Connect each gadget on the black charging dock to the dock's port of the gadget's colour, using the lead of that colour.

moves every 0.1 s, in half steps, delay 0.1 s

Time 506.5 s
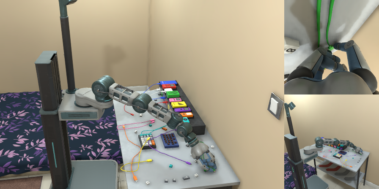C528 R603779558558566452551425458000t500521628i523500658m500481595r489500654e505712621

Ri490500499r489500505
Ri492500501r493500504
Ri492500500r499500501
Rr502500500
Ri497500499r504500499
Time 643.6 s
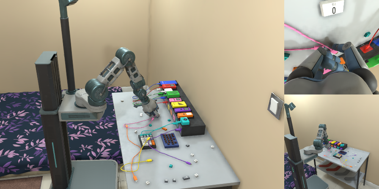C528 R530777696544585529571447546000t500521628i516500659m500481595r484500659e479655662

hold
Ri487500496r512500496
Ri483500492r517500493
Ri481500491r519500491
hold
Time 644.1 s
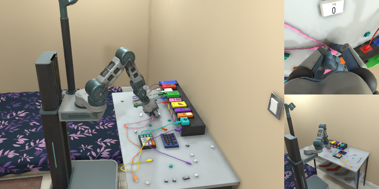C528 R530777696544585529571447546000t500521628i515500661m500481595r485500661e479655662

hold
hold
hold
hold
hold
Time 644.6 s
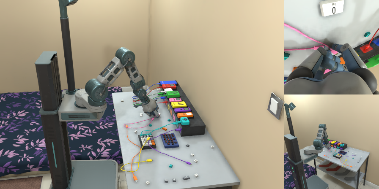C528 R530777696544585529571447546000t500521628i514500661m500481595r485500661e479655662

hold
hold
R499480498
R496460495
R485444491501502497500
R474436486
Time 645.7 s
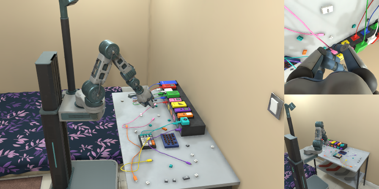C528 R520749689550581530569441542000t500521628i514500661m500481595r485500661e450639646

R470406476506514493500e390476446
R472404477505518491500
R479402479503520492500
R508410479503524497500
R539426480500528500500
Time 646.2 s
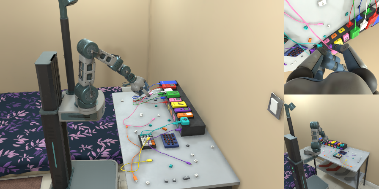C528 R515724682560576524571436528000t500521628i514500661m500481595r485500661e426634634

R572460485498528505500
R593494491496526511500
R589522497496518515500
R572536500496512515500
R555546501497506512500
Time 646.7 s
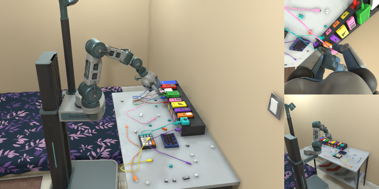C528 R535723679555583510582444515000t500521628i514500661m500481595r485500661e443636642

R546552504497502512500
R539556504497500512500
R536556506499500512500
R529548507499500512500
R521536504500500509500
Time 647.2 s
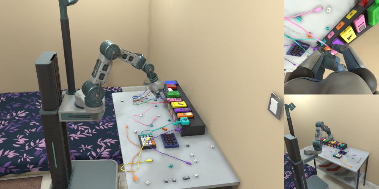C528 R545738681544589507588455515000t500521628i514500661m500481595r485500661e460642650

R512520501
hold
hold
hold
hold
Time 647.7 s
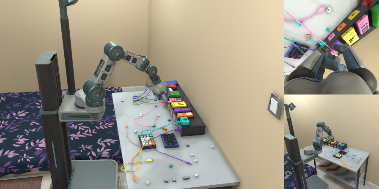C528 R546740681543590507589456515000t500521628i514500661m500481595r485500661e463643651

hold
hold
hold
hold
hold
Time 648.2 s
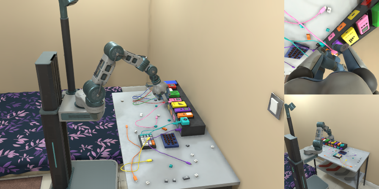C528 R546740681543590507589456515000t500521628i514500661m500481595r485500661e463643651

hold
hold
hold
hold
hold
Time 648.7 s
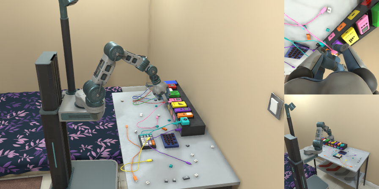C528 R546740681543590507589456515000t500521628i514500661m500481595r485500661e463643651

hold
hold
hold
hold
hold
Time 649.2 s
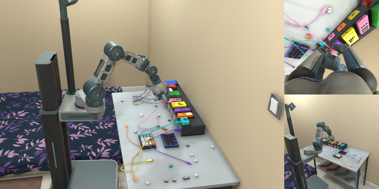C528 R546740681543590507589456515000t500521628i514500661m500481595r485500661e463643651

hold
hold
hold
hold
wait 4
R503520501497496503500
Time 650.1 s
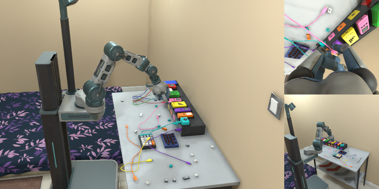C528 R546740681543590507589456515000t500521628i514500661m500481595r485500661e463643651

R503542501497494508500
R505558502497492508500
R504560500497492508500
R504560500497492508500
R504558500497492508500
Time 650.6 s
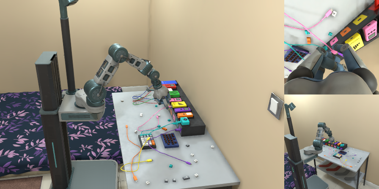C528 R547753681537593507590463521000t500521628i514500661m500481595r485500661e472648654

R504552500498496505500
R503546501
R503542501e516524506
R503540501e516528506
R502536499
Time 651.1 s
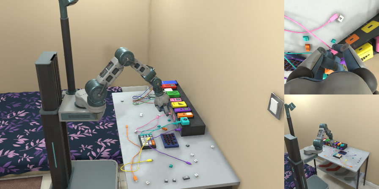C528 R548766681533594507591466524000t500521628i514500661m500481595r485500661e479655657

R502532499
R500520500
R500506500
hold
hold
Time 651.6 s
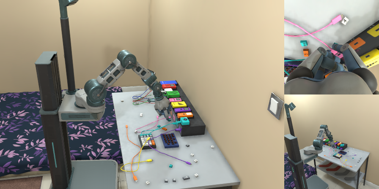C528 R548771681534594507591466524000t500521628i514500661m500481595r485500661e481657657

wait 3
R510502502499500498500
R518504505
R518504505501500497500
R514502502
R510500502
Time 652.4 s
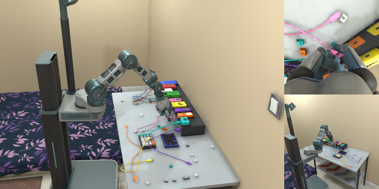C528 R551772682535593507590464524000t500521628i514500661m500481595r485500661e483659658

R508500503
R510500502
R512498501i496500497
hold
Ri496500497
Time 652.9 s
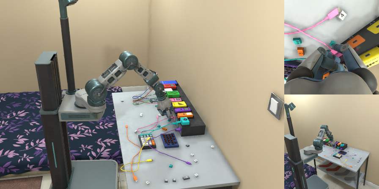C528 R553772682534594507591465524000t500521628i517500662m500481595r487500660e484660658

Ri491500495
Ri488500495r512500494
hold
R506498499500500500500
R505498498499500503500
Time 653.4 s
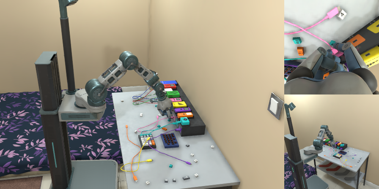C528 R553772682534594507591465524000t500521628i520500662m500481595r490500659e484660658

R505498498
hold
R504500498502500490500
R504502498503500483500
R504500500502500486500
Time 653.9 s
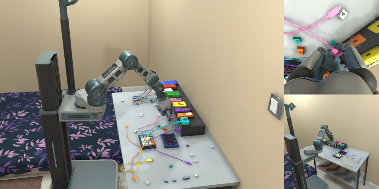C528 R553772681538592508589461524000t500521628i520500662m500481595r491500659e483659658

hold
R509496500499500503500
R511494500499500507500
hold
R507496501501502502500
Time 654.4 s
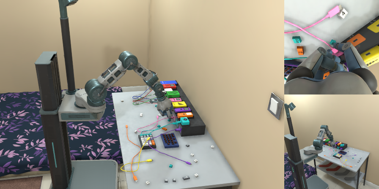C528 R553772681536593508590463525000t500521628i520500662m500481595r491500659e484659658

R507498501500502500500
hold
R507500501500500496500
R506502499503500483500
R504506500506500473500
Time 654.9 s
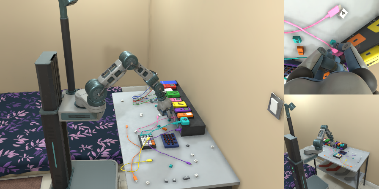C528 R554772681540591508588459524000t500522628i521500662m500481595r491500659e483659658

R500506500504500480500
R500500500501500493500
R504494500499500507500
R505492502497500517500
R505494502
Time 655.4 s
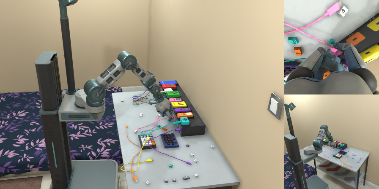C528 R554772681542590509587457524000t500521628i521500662m500481595r491500659e482659658

R503498501499500503500
R500504500502500486500
R500510500505500472500
R497508499503500477500
R500500500501500493500
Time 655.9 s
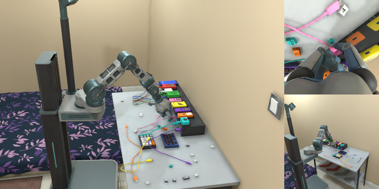C528 R554773681552585510581447523000t500521628i521500662m500481595r491500659e481660658

R505496502501500506500
R505494502499500513500
R504494500498500510500
R503498501
hold
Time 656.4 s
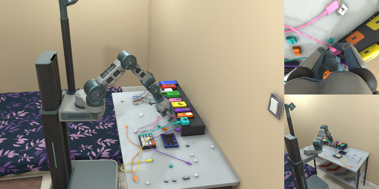C528 R555772681547588509584452524000t500521628i521500662m500481595r491500659e481659658

hold
hold
hold
hold
hold
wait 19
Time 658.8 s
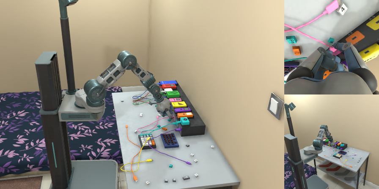C528 R555772681547588509584452524000t500521628i521500662m500481595r491500659e482659658

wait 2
R493500499
R486500498
R480500496
R482500495
R490500498
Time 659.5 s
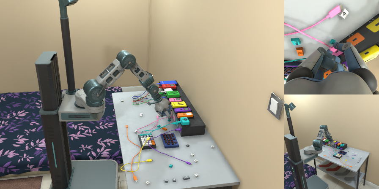C528 R552772681547588510584452524000t500521628i521500662m500481595r491500659e480658658

hold
hold
hold
hold
hold
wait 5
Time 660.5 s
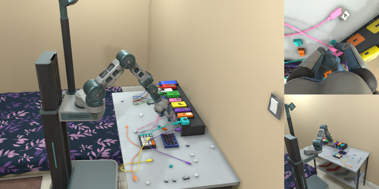C528 R551772681547588509584452524000t500521628i521500662m500481595r491500659e480658658

hold
hold
hold
hold
hold
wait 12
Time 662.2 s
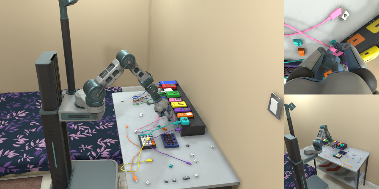C528 R551772681547588509584452524000t500521628i521500662m500481595r491500659e480658658

hold
hold
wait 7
R506502499508504503500
R513502501515506504500
R515502500514504502500
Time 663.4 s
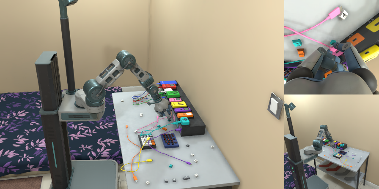C528 R552772681546588513586452519000t500521628i521500662m500481595r491500659e481658656

R513500499509502500500
R507500501
R509500500
R508500503
R508500503
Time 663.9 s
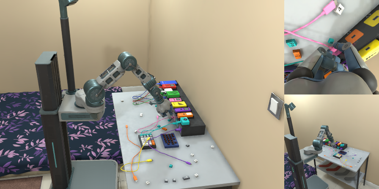C528 R555772681546587516586452516000t500521628i521500662m500481595r491500659e482659654

hold
hold
hold
R504502500501500493500e492508497
R504502500502500490500
